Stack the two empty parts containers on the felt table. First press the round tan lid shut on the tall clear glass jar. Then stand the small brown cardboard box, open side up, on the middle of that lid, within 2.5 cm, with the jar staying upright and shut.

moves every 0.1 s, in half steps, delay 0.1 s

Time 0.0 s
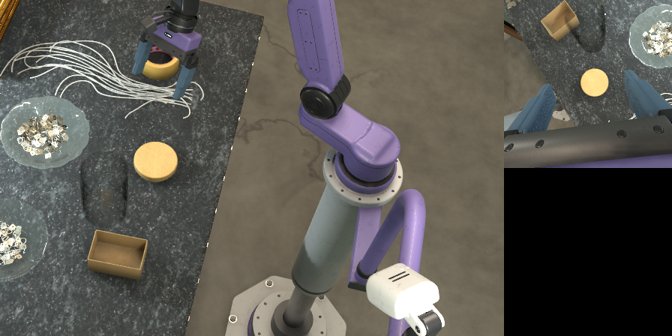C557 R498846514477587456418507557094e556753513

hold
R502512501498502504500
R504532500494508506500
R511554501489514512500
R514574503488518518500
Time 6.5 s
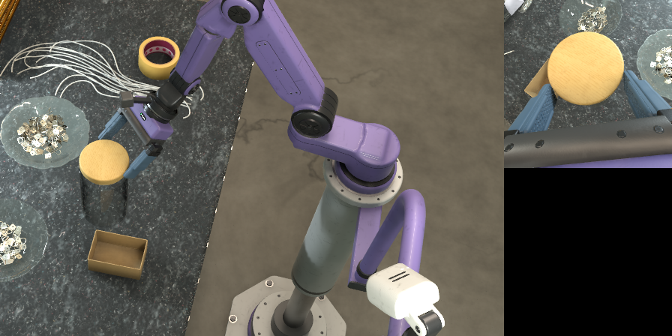C557 R479869483444575463445500583092e531762498

R500506500
R500508500
R500510500
R500510500
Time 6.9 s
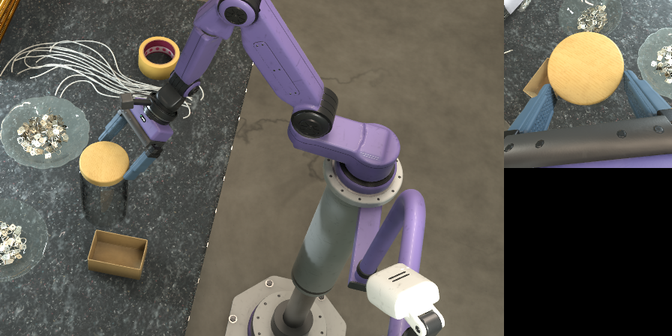C557 R479871483444575463445500583092e530763498

R500510500
R501510498
R501510498
R500510500
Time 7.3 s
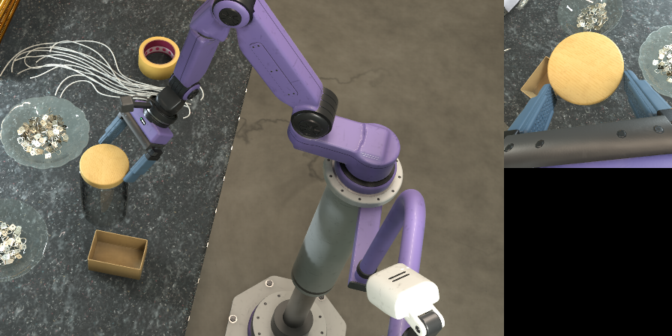C557 R479873482444574463445500583092e528765499

R500508500
hold
R502500501
hold
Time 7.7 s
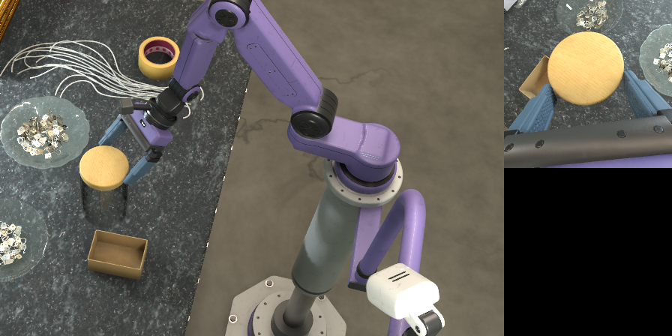C557 R479874483444574463445500583092e527766499

hold
R500500500500500500510
hold
hold
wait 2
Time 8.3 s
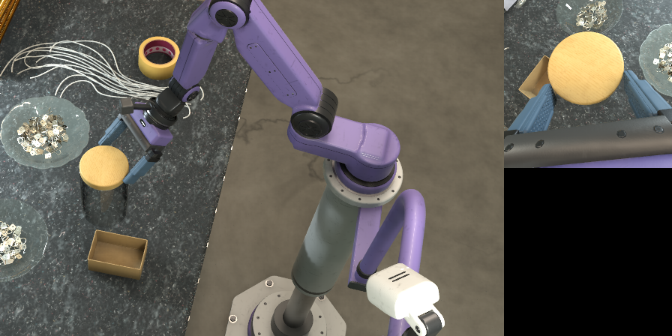C557 R479874483444574463445500583094e527766499

hold
hold
R502484501499500502460
R504470502499500502460
R500462500494500506460
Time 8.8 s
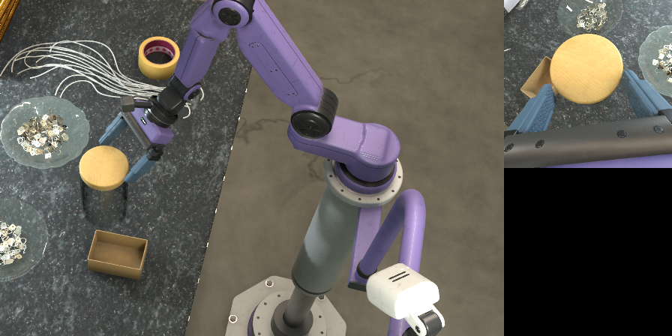C557 R480871483444574463445500584083e530764499

R494460494491500513460
R486466488489500517485
R476474485489500517500
R473492483489500517500
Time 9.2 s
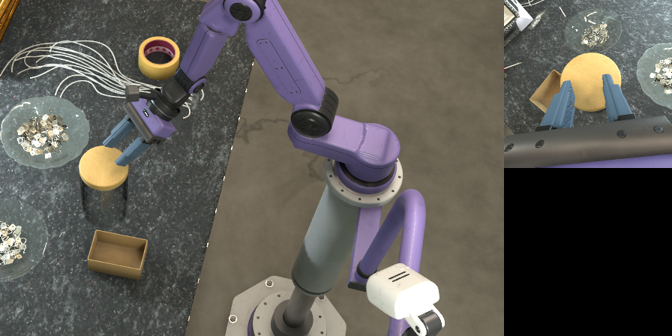C557 R477863481436564458445500584040e532762499

R475510484490500515500
R482520488
R490522493498500504500
R496518498
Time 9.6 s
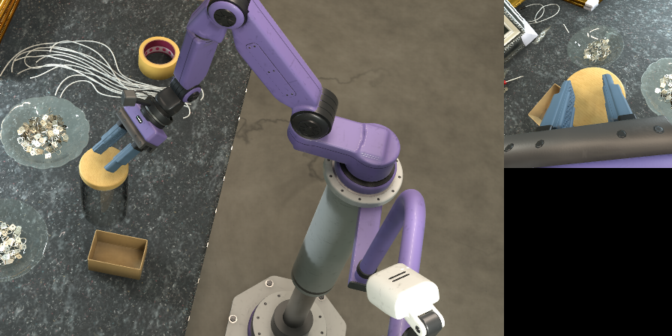C557 R472867478431557455445500584040e525768500

R500514500
R500512500
R500512500
R503514499
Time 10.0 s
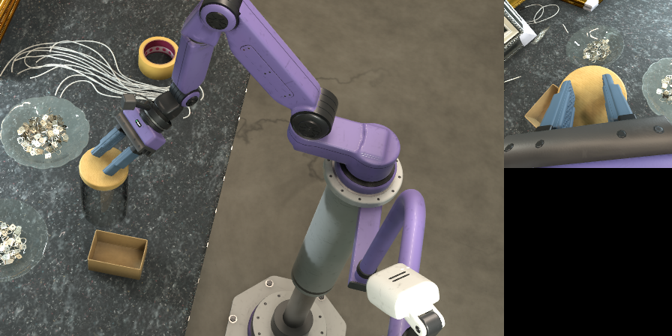C557 R472869478431556455445500584040e523770501

R503516499
hold
hold
R504498500
